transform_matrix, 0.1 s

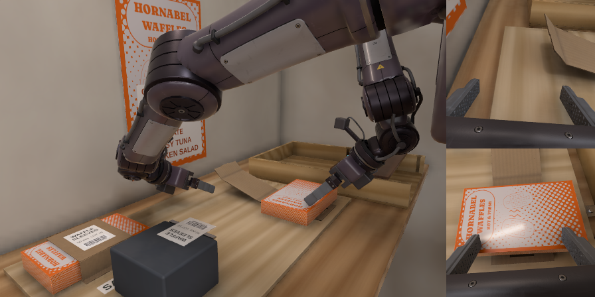R 377 -89 58, 68 12 -73, 17 -98 0, 110. L 678 55 39, 11 -86 -50, -99 -13 0, 110. Base. Camera 28 528 324, 73 -65 -23, -67 -74 -3
right matrix: 0.715 0.174 0.677 0.377 0.128 -0.985 0.118 -0.089 0.687 0.003 -0.727 0.058; gripper: 0.110
left matrix: 0.065 -0.991 0.114 0.678 -0.496 -0.131 -0.858 0.055 0.866 -0.001 -0.500 0.039; gripper: 0.110
base: 0.000 0.000 0.000

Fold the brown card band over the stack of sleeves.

right matrix: 0.723 0.170 0.670 0.377 0.124 -0.986 0.116 -0.088 0.680 -0.001 -0.733 0.054
left matrix: 0.070 -0.990 0.120 0.682 -0.494 -0.139 -0.858 0.024 0.866 0.000 -0.499 0.035
